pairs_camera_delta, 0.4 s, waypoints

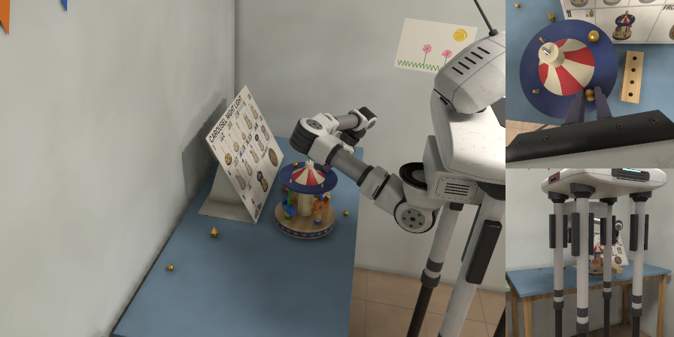R 270 -8 1782, -53 74 42, -3 -51 86, 19. Base. Camera 1912, 3 -86 -51

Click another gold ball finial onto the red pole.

position x=-1 y=+7 z=+3 rotation rx=+0.1 ry=+0.3 rz=-0.5 grip=-18 | base forward=+0 left=+0 turn_left=+0.0
